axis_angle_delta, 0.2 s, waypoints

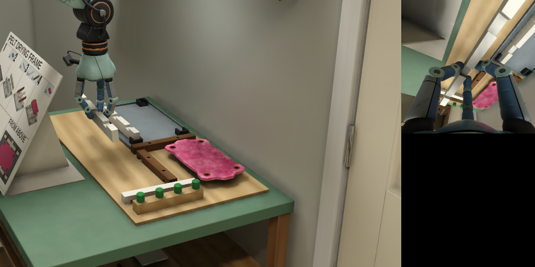R 537 41 133, 1 -1 -100, 100 -7 1, 25, tips 0 -18 149, 19 10 147, -20 10 147. Base. Camera -38 -1390 732, 48 79 -39, 86 -51 3

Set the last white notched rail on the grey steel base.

position: 0.0 0.0 -0.1; rotation: 0.89 0.45 0.03 0.5; gripper: 1.0; thumb: 0.0 0.7 -0.3; index: -0.1 -0.4 -0.1; middle: 0.1 -0.5 -0.1
base: 1.8 2.5 0.0
